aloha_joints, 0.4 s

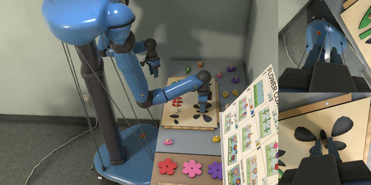R joints -6 3 103 0 -107 24, 448 -175 38, -1 0 -100, -30 -95 0, 20. L joints -22 -33 139 0 -106 49, 221 160 73, 0 0 -100, 46 -89 0, 35. Torso joints 665. Base. Camera 133 -1282 1185, -1 76 -65, 99 -9 -13
[-0.379, -0.570, 2.422, -0.003, -1.848, 0.851, 0.37, -0.109, 0.055, 1.799, 0.002, -1.861, 0.417, 0.22, 0.665, 0.000, 0.000, 0.000]

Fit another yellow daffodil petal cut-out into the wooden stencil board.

[-0.381, -0.568, 2.421, -0.004, -1.849, 0.853, 0.37, 0.016, 0.079, 1.858, 0.002, -1.943, 0.283, 0.37, 0.665, 0.000, 0.000, 0.000]
